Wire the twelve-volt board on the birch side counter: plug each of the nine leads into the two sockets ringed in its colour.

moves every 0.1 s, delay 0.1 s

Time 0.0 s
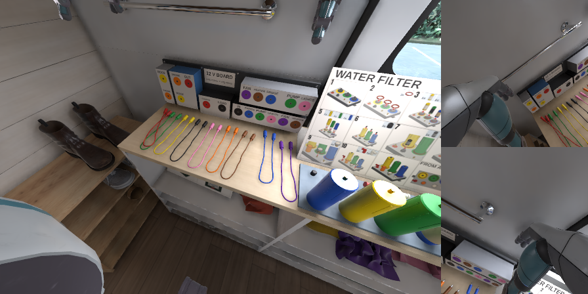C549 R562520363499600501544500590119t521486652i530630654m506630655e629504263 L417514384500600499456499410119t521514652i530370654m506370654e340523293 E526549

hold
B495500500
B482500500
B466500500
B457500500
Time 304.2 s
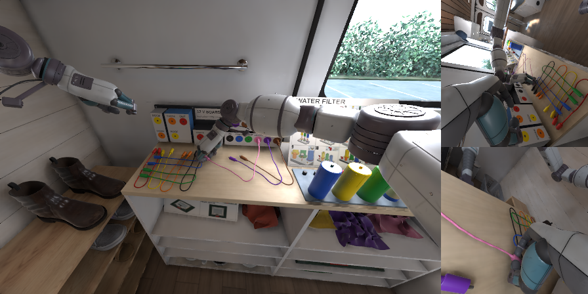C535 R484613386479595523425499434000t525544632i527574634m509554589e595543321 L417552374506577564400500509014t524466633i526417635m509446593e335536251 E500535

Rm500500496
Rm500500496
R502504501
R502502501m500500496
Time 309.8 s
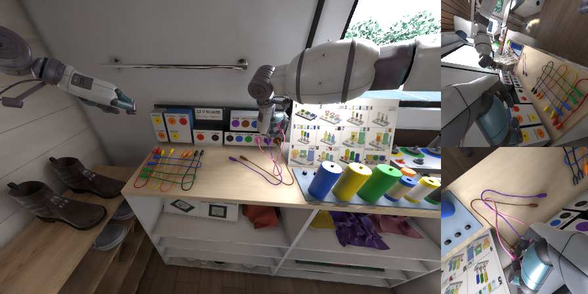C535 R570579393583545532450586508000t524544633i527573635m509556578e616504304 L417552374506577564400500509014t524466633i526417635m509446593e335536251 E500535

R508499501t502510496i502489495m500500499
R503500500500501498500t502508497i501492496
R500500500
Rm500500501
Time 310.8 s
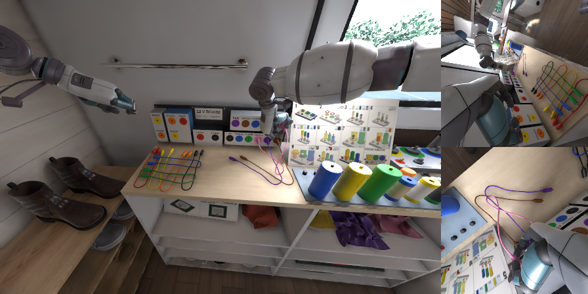C535 R573578393586542531454588508000t524544633i527573635m509556578e615504305 L417552374506577564400500509014t524466633i526417635m509446593e335536251 E500535

R498503510497500500500
R499502509
R501501507
R501500505
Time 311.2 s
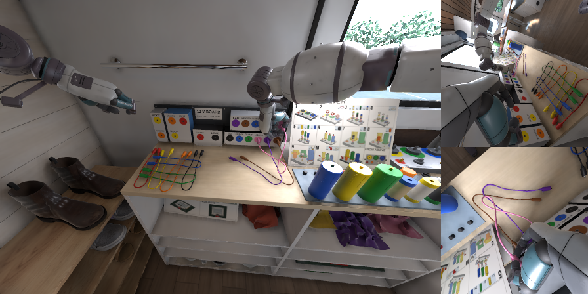C535 R572579397586543529454589505000t524544633i527573635m509556578e612505307 L417552374506577564400500509014t524466633i526417635m509446593e335536251 E500535

R500500503
hold
Rt502510495i502490495
Rt502512494i502488494
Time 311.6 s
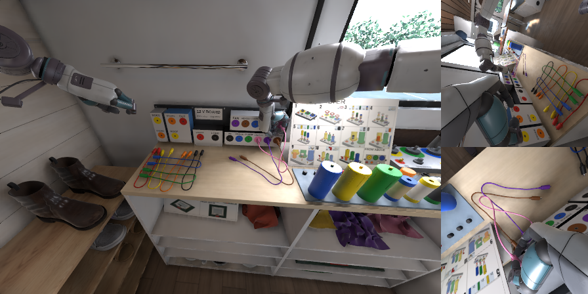C535 R572579398586543529454589505000t524544633i527573635m509556578e612506308 L417552374506577564400500509014t524466633i526417635m509446593e335536251 E500535

Rt502514493i502487493
Rt502516492i503485492
Rt502518490i503483490
R501500503t502517491i502484491
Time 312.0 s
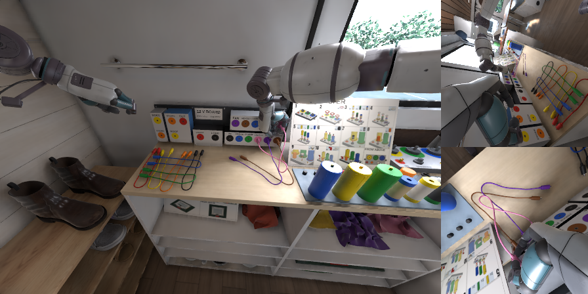C535 R572579398586543529454589505000t525544633i529572635m509556578e612506308 L417552374506577564400500509014t524466633i526417635m509446593e335536251 E500535

R501501505
R501500506t503518491i502483490
R500500504
hold
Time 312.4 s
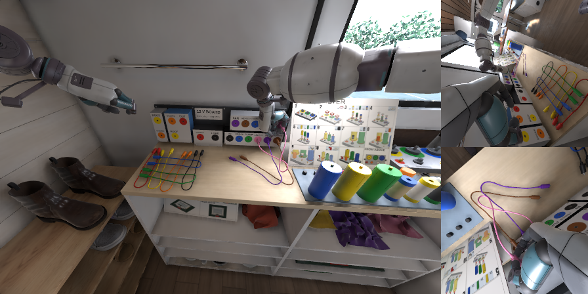C535 R573579399586543529454589505000t525544633i527573635m509556578e611506308 L417552374506577564400500509014t524466633i526417635m509446593e335536251 E500535

hold
hold
hold
hold
